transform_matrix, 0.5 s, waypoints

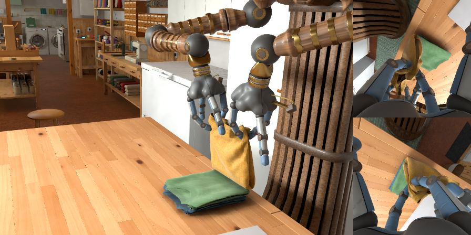R 513 18 1065, -12 24 -96, 41 90 17, 195, tips 0 -142 158, 12 -1 176, 0 120 173, -12 1 175. L 513 181 1085, -12 -28 -95, 36 88 -30, 195, tips 0 151 152, 13 -1 178, 0 -121 173, -9 1 176. Base. Camera 1269 926 1440, -53 -80 -28, -84 55 3
right matrix: -0.905 0.408 -0.120 0.513 0.373 0.897 0.238 0.018 0.205 0.171 -0.964 1.065; gripper: 0.195; thumb: 0.000 -0.142 0.158; index: 0.012 -0.001 0.176; middle: 0.000 0.120 0.173; ring: -0.012 0.001 0.175
left matrix: -0.924 0.365 -0.118 0.513 0.384 0.880 -0.281 0.181 0.002 -0.304 -0.953 1.085; gripper: 0.195; thumb: 0.000 0.151 0.152; index: 0.013 -0.001 0.178; middle: 0.000 -0.121 0.173; ring: -0.009 0.001 0.176
base: 0.000 0.000 0.000

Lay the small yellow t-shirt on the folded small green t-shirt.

right matrix: -0.873 0.443 -0.204 0.539 0.392 0.886 0.246 0.016 0.290 0.135 -0.947 1.056; index: -0.001 0.000 0.168; ring: 0.000 0.000 0.168
left matrix: -0.908 0.361 -0.214 0.546 0.410 0.870 -0.273 0.179 0.087 -0.336 -0.938 1.076; index: 0.000 0.000 0.170; ring: 0.003 0.000 0.168
